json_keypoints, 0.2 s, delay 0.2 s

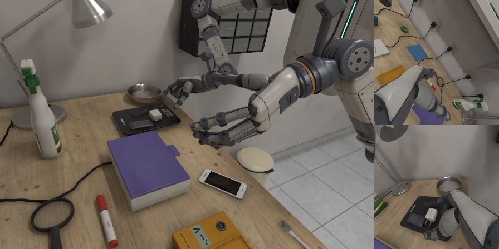R 338 -325 996, 77 1 -64, 1 -100 -1, 57, tips 15 -3 124, 15 96 125, 6 44 74, -10 40 66, -21 39 59. L 460 71 1195, 58 -77 -27, -65 -63 42, 96, tips 15 12 123, 21 -106 124, 4 -106 125, -13 -107 122, -28 -104 102. Camera 673 358 1365, -44 -73 -52, -87 48 7
{"right": {"points": [245.5, -326.8, 1072.2, 337.4, -286.5, 995.8, 338.4, -363.7, 995.3], "thumb": [15.4, -2.5, 124.4], "index": [15.2, 95.8, 125.4], "middle": [6.3, 43.7, 74.0], "ring": [-9.6, 40.2, 65.9], "little": [-21.0, 39.1, 59.3]}, "left": {"points": [390.3, 163.7, 1227.2, 421.7, 34.4, 1219.5, 497.4, 107.7, 1171.1], "thumb": [15.0, 12.0, 123.1], "index": [21.1, -105.6, 124.2], "middle": [3.9, -106.2, 125.3], "ring": [-12.6, -106.9, 121.5], "little": [-28.1, -104.4, 102.2]}}

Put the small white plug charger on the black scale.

{"right": {"points": [208.3, -295.4, 1093.4, 298.8, -254.2, 1015.9, 300.5, -331.5, 1015.3], "thumb": [15.5, -2.6, 124.4], "index": [15.2, 96.1, 125.3], "middle": [6.3, 43.7, 74.1], "ring": [-9.7, 40.2, 65.9], "little": [-20.8, 39.2, 59.4]}, "left": {"points": [390.3, 163.8, 1227.2, 421.7, 34.4, 1219.5, 497.4, 107.7, 1171.1]}}
